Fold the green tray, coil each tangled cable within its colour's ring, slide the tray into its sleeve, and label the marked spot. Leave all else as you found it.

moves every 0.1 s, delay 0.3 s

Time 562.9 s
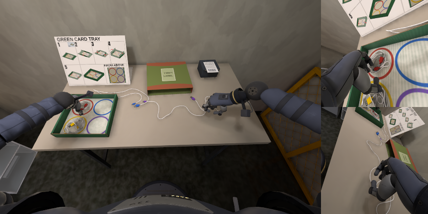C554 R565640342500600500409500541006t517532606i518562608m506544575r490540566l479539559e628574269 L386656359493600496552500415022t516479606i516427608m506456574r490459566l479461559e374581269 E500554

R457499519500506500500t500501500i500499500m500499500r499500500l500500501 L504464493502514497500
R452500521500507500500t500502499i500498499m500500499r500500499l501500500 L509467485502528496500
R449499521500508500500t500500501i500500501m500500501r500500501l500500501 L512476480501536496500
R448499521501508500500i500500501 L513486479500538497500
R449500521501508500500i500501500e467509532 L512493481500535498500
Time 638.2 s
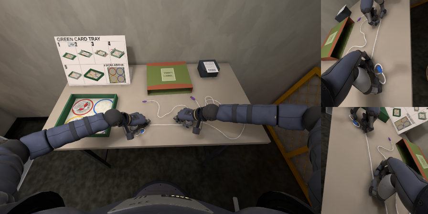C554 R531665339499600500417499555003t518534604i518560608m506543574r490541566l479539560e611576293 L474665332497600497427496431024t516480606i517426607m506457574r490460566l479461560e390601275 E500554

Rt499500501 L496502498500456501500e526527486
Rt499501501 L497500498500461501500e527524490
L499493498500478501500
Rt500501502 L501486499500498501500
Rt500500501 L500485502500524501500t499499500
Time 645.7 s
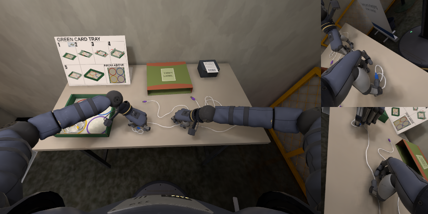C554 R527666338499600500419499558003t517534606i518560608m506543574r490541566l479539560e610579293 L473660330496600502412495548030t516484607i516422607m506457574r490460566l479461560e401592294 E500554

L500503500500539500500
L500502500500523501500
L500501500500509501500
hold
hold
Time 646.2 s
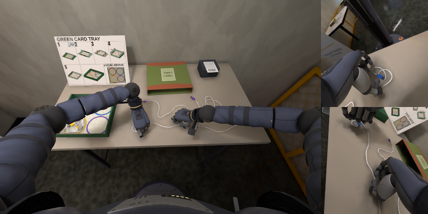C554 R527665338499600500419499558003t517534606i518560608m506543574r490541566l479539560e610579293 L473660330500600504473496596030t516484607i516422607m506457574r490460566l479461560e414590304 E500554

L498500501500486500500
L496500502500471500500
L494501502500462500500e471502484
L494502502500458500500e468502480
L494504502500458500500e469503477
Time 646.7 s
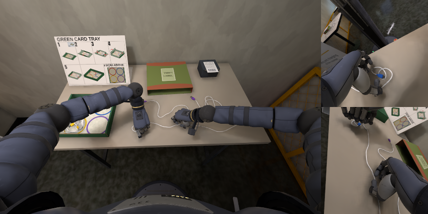C554 R527665338499600500419499558003t517534606i518560608m506543574r490541566l479539560e610579293 L473660330499600504474495596030t516484607i516422607m506457574r490460566l479461560e414590304 E500554

L495506502500463499500e474504478
L497511501500478499500
L499514500500490500500
L500510501500486500500
L500504500500476500500
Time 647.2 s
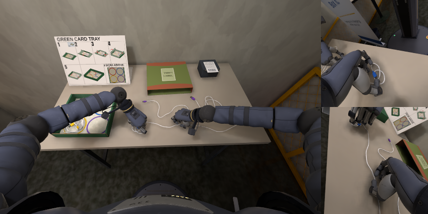C554 R527665338499600500419499558003t517534606i518560608m506543574r490541566l479539560e610579293 L470662331496600502417495555030t516484607i516422607m506457574r490460566l479461560e400591294 E500554

L499503500501468500500i499499502
L499503501501464500500
L499503501500465501500
L499503501500467501500t499500500
L499503501500470500500i499498502
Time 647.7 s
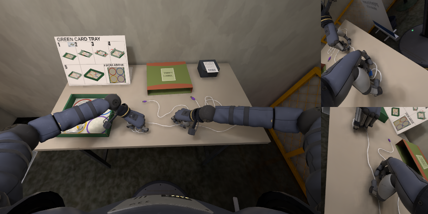C554 R527665339499600501419499558003t517534606i518560608m506543574r490541566l479539560e610579293 L470665331496600501402496521029t516484607i517423606m506457574r490460566l479461560e394593288 E500554

L499503501500472500500
L499503501500473501500i498497502
L499503501500473502500t501500500i498497502
L498503501500471502500
L498504501500469501500
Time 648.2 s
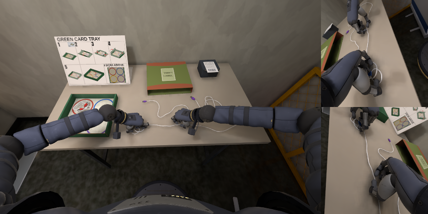C554 R527665339499600501419499558003t517534606i518560608m506543574r490541566l479539560e610579293 L470665330497600498408497460029t515484607i517423607m506457574r490460566l479461560e387595278 E500554

L498504500500467501500i499497502
L498504500499463502500
L498504500499457502500e523529484
L497504500499454502500
Ri499501501 L497504500499455502500i498498501
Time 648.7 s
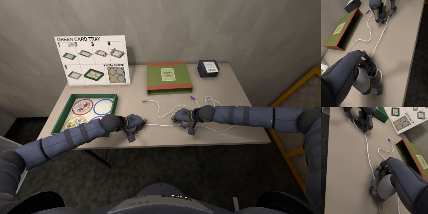C554 R527665339499600501419499558003t517534606i518560608m506543574r490541566l479539560e610579293 L470665330499600497437497422029t516484607i516422608m506457574r490460566l479461560e389602270 E500554

L498503500499460502500
L498495499499475502500
L499487498499494501500i499499500
L499481500499517501500i500501499
L499482502499535501500i500502499e467473513
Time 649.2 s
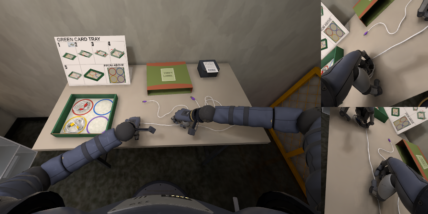C554 R527666339499600500419499558003t517534606i518560608m506543574r490541566l479539560e610579293 L471665329502600496512496401030t516484607i516421609m506457574r490460566l479461560e405619262 E500554

L499488502500547500500i500502499e460463515
L499495502500553500500
L499498501500551500500
L500499502500547499500
L501500501499543499500
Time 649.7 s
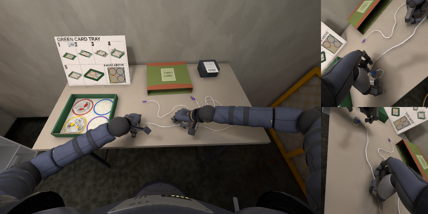C554 R527666338499600500419499558003t517534606i518560608m506543574r490541566l479539560e610579293 L470657329498600496463495407030t516484607i516422608m506457574r490460566l479461560e391605269 E500554

L500500501500540499500
L500500501500538499500
L500500501500539500500
L501500501499542500500
L502500500499546500500
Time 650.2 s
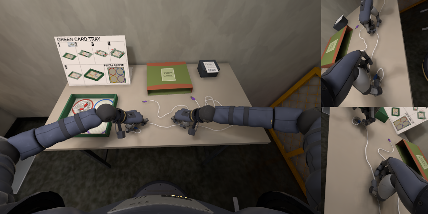C554 R527666338499600500419499558003t517534606i518560608m506543574r490541566l479539560e610579293 L470657330496600499407496463029t516484607i516422608m506457574r490460566l479461560e386592279 E500554

L502500500500551500500
L501500500500555500500
L501501500500557500500
L501503499499556500500
Ri499501502 L501504499499550500500
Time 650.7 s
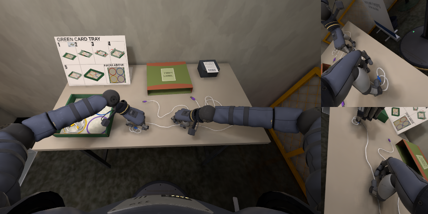C554 R527666338499600500419499558003t517534606i518560608m506543574r490541566l479539560e610579293 L471657330496600503411495544029t516484607i516422608m506457574r490460566l479461560e398591293 E500554

L500505500500541501500
L500504500500525501500
hold
hold
Ri499502502
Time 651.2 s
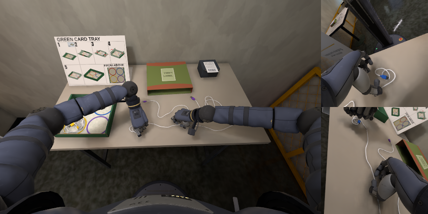C554 R527666338499600500419499558003t517534606i518560608m506543574r490541566l479539560e610579293 L471658330499600504472496596029t516484607i516422608m506457574r490460566l479461560e412590303 E500554

L499501500500498500500
L497501501500486500500e489499495
L495501502501472500500
L492501503501461500500
L491503503500456499500
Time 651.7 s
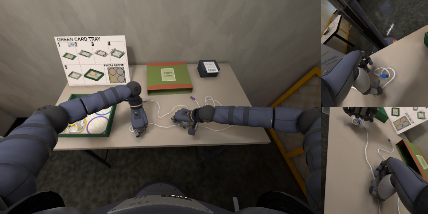C554 R527666338499600500419499558003t517534606i518559608m506543574r490541566l479539560e610579293 L471659330499600504480496598029t516484607i516422608m506457574r490460566l479461560e414590304 E500554

Ri499502501 L491507503500457499500
L493511502500464500500e475504478
L496514501500478500500e487503487
L499515500
L500510501
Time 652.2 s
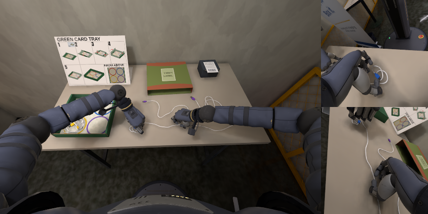C554 R527666338499600500419499558003t517534606i518560608m506543574r490541566l479539560e610579293 L467661331496600503419495559029t516484607i516422608m506457574r490460566l479461560e398593292 E500554

hold
Li500499501
R500502500
hold
L499503500
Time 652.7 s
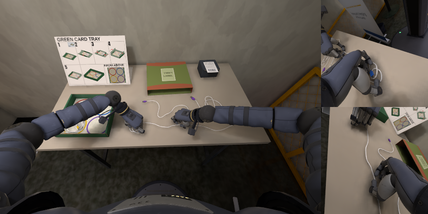C554 R527666339499600501419499558003t517534606i518560608m506543574r490541566l479539560e610579293 L466665331496600502412496548029t516484607i516423607m506457574r490460566l479461560e397594291 E500554

R500502500499499499500 L499503500500494501500i499499502
R500502500499498499500 L499503500500483501500
R500502500500496500500 L499503500501473500500i499498502
R500502500500496500500 L499503501501468500500
R500502500500496500500 L499503501500467501500
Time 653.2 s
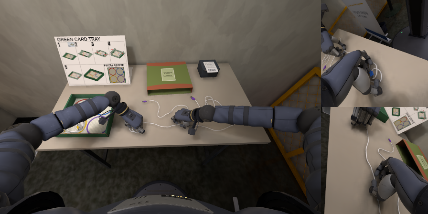C554 R527665339500600500418500558003t517534606i518560608m506543574r490541566l479539560e610579293 L466665331496600501409496542029t516484607i517423607m506457574r490460566l479461560e397594290 E500554

R500502500500496500500i500501501 L499503501500468501500
R500502500500495500500 L499503501500471501500i498497502
R499502500499495499500i500500501 L499503501500473501500i498496502
L499504501500475501500
R500502500500498500500 L498504501500476501500i498496502
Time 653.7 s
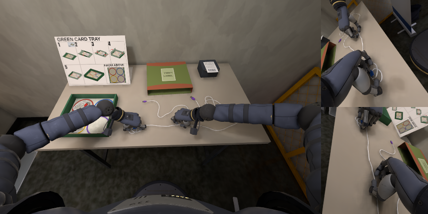C554 R527665339499600501414499551003t517534606i518561608m506543574r490541566l479539560e609576296 L466665331496600499402496483029t516484607i517423607m506457574r490460566l479461560e387594279 E500554

R500502500500499500500 L498504501500476501500
L498504501500476501500
L498504501500475502500
L498504500500473502500i498497502
L497504500500470501500
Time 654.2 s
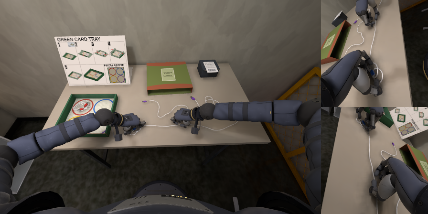C554 R527665339500600500412500548003t517534606i518560608m506543574r490541566l479539560e608574297 L466665330498600498418497443029t516484607i516422607m506457574r490460566l479461560e385597272 E500554

L496504501499468501500e512521485
L497504501499464502500e518524486
Ri499500500 L497505500499460502500e525529486
L497505499499458502500e530530487
L496504499499459502500
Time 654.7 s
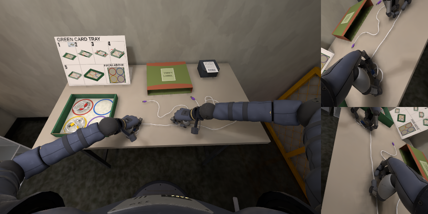C554 R527665339500600500412500548003t517534606i518560608m506543574r490541566l479539560e608574297 L466665330500600497453497412030t516484607i516421608m506457574r490460566l479461560e388604266 E500554

L496504499499469502500
L496505499498484501500i499499501
hold
Ri499499501
hold
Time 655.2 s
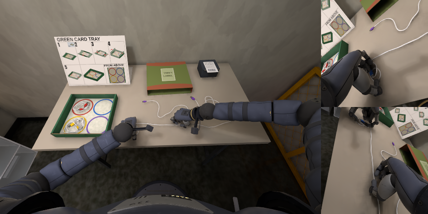C554 R527666338500600500412500548003t517534606i518560608m506543574r490541566l479539560e608574297 L466665329502600497514497401030t516484607i516421608m506457574r490460566l479461560e402618259 E500554

L497504499499492501500i499500501
L498504499498480501500
L500504499498471501500
L500504499498467501500
L499502498498474501500e528511503
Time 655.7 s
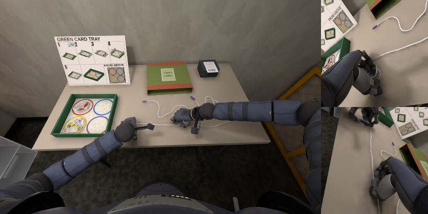C554 R527665338500600500412500548002t517534606i518559608m506543574r490541566l479539560e608574297 L466665329502600497523497403030t516484607i516422608m506457574r490460566l479461560e404619259 E500554

L499497498498487501500
L499491498
L500484499499500500500
Ri499501501 L501485500500501500500i500501499
hold
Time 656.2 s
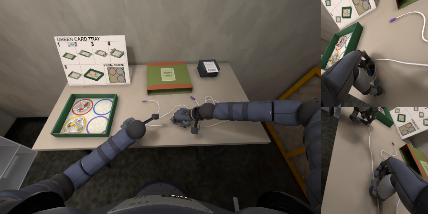C554 R527665338500600500412500548002t517534606i518559608m506543574r490541566l479539560e608574297 L467663329503600497559496419030t516484607i516421609m506457574r490460566l479461560e418625259 E500554

Ri499502501
L499500500
hold
hold
hold
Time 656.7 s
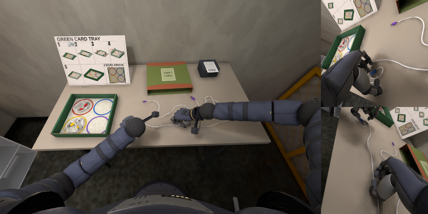C554 R527665338500600500412500548002t517534606i518559608m506543574r490541566l479539560e608574297 L467659329503600497558496419029t516484607i516422608m506457574r490460566l479461560e418625260 E500554

hold
L500500501500503500500
L500499501500516500500
L500497502500532500500
L500497502500545500500e452475504
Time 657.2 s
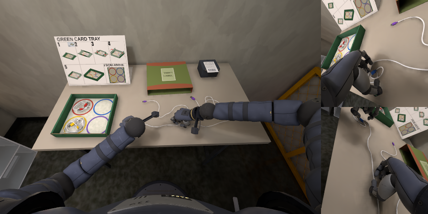C554 R527665338500600500412500548002t517534606i518560608m506543574r490541566l479539560e608574297 L467659329503600497558496418029t516484607i516422608m506457574r490460566l479461560e418625260 E500554

L501497501500553500500
L501498501499557500500
L501499501499556499500
L501499501500552499500
Ri499502501 L501499501500548498500
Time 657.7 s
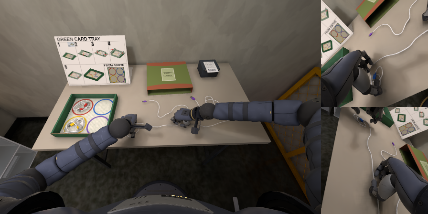C554 R527665338500600500412500548002t517534606i518560608m506543574r490541566l479539560e608574297 L467658329498600495479495402029t516484607i516422608m506457574r490460566l479461560e395612263 E500554

L502500501500543499500
L501500501500540499500
L501500501499538499500
L502499501499538499500
R500502500 L503500500500541500500
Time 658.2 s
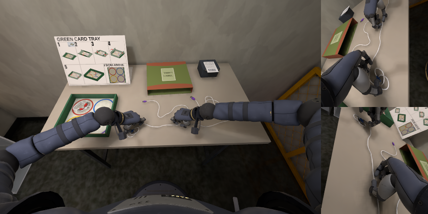C554 R527665338500600500412500548003t517534606i518560607m506543574r490541566l479539560e608574297 L468658330495600498413495451029t516484607i516422608m506457574r490460566l479461560e385596273 E500554

L502500500500545500500
L502500500500550500500
Ri499502502 L502500500500554499500
L502500500499556500500
L502501500499556500500
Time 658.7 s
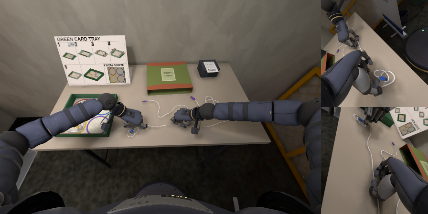C554 R527665338500600500412500548003t517534606i518560607m506543574r490541566l479539560e608574297 L468658330495600502404495528029t516484607i516422608m506457574r490460566l479461560e393593286 E500554

L501503500500550500500e534494528
L500505500500541501500
L499504500500524501500
L500501500500509500500
hold
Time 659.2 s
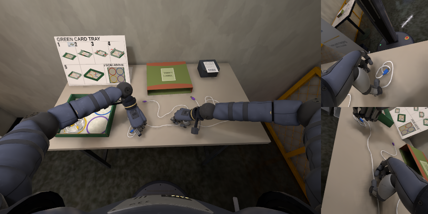C554 R527665338500600500412500548003t517534606i518560608m506543574r490541566l479539560e608574297 L469659330499600504459496591029t516484607i516422608m506457574r490460566l479461560e407592299 E500554

hold
L493501500500510500500
L485503500500520500500
L482508500500522500500
L485513500500519501500
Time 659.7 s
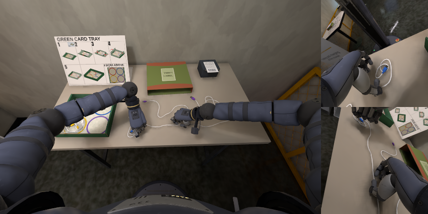C554 R527665338500600500412500548003t517534606i518560608m506543574r490541566l479539560e608574297 L469659330499600504474496596029t516484607i516422608m506457574r490460566l479461560e411591302 E500554

Ri499503502 L491515500500512501500
L497513500500502500500
L501508500500484500500
L502503501500467500500e486504490
L503503502500453500500
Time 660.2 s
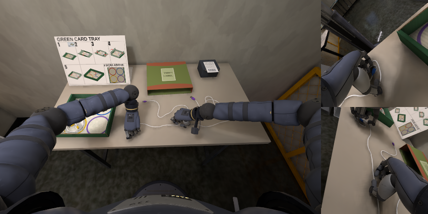C554 R527665338500600500412500548003t517534606i518560608m506543574r490541566l479539560e608574297 L462665330500600504503496600029t516484607i516422607m506457574r490460566l479461560e413592302 E500554

L504503502501445500500
L503503502501442500500
L503503502500442500500e466504469
L503502502500446500500i499498502
Ri499502502 L503502502500450500500
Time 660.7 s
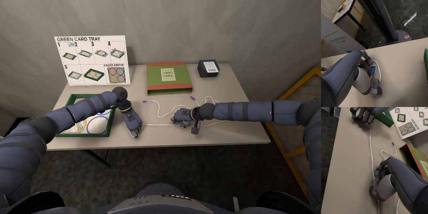C554 R527665339500600500412500548003t517534606i518560608m506543574r490541566l479539560e608574297 L463665330496600503430495571029t515484607i516423606m506456574r490460566l479461560e401595293 E500554

L502502502501455500500
L502503502501459500500
L501503502501464500500i499497502
L501503502500467500500
L501503502500469500500
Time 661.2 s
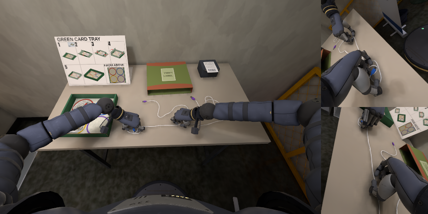C554 R527665339500600500412500548003t517534606i518560608m506543574r490541566l479539560e608574297 L465665330495600500400495494029t516484607i516423607m506457574r490460566l479461560e388595279 E500554

L500503502500470500500i498497502
L500503501500469500500
L500503501499468501500
L501503500499466501500i499497502
L501503501500462501500
